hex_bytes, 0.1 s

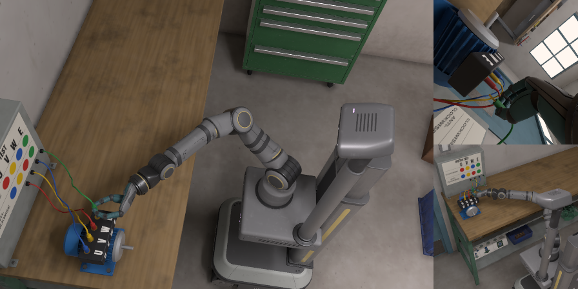R -239 1085 471, -99 0 -16, 16 -2 -99, 8, tips 13 28 104, 20 48 105, 5 48 105. Base. Camera 1285, 7 84 54, 100 -9 0

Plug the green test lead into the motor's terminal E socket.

813805803800800800FFF800800800800800800800800800800800800
